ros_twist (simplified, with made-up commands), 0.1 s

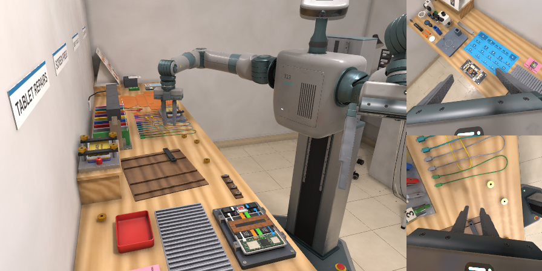R 407 -502 863, 0 0 -100, -76 65 0, 34. L 577 539 1103, 41 25 -88, 52 -85 0, 128. Base. Camera 1042 697 1361, -53 -76 -39, -82 57 1

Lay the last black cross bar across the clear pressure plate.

right_twist: {linear: {x: 0.115, y: 0.190, z: -0.002}, angular: {x: 0.01, y: 0.00, z: 0.70}}
right_gripper: {position: 0.034}
left_twist: {linear: {x: 0.000, y: 0.000, z: 0.000}, angular: {x: 0.00, y: 0.00, z: 0.00}}
left_gripper: {position: 0.128}
cmd_vel: {linear: {x: 0.000, y: 0.000}, angular: {z: 0.00}}
